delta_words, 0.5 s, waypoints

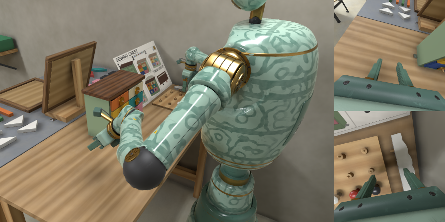R 155 663 1480, -6 99 9, 46 -5 89, 76. L -225 590 785, -64 70 31, 44 0 90, 41. Base. Camera 716, 2 49 87, 100 -5 0

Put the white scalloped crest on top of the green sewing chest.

R right 29 down 5 away 19 tipnear 2 ccw 1 tipright 5 L right 0 B500500500
